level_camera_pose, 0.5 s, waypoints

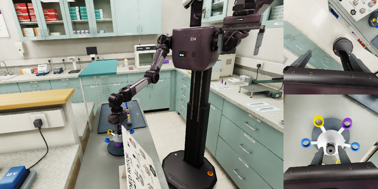R -168 554 823, 0 100 0, 76 0 65, 40. L 354 76 599, 0 100 0, -72 0 70, 110. Base. Camera 684, -2 36 93, 100 5 0
R458638456500600500576500565040 L589519400500600500428500570110 B500500500

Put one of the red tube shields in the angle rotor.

R454632473488599506563503577030
